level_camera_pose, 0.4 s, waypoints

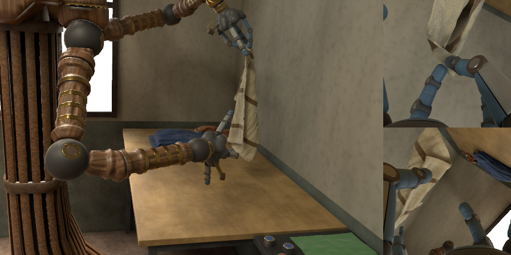R 143 446 1363, 35 25 90, -90 -17 40, 70, tips 0 -45 179, 145 0 158, 0 45 179, -146 0 157. L 236 53 1581, 63 78 6, -77 61 21, 2, tips 0 9 179, 116 0 177, 1 -13 180, -115 0 177. Base. Camera 1484, 2 26 97, 100 -7 0
R536611591535525590410483540070t500500500i500500500m500500500r500500500 L559513645563578506423561521002t500500500i500500500m500500500r500500500 B500500500

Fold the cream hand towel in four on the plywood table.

R539612593534514593407491535070i501500499r499500500 L558510646564576508424562518000t500486492m499521487
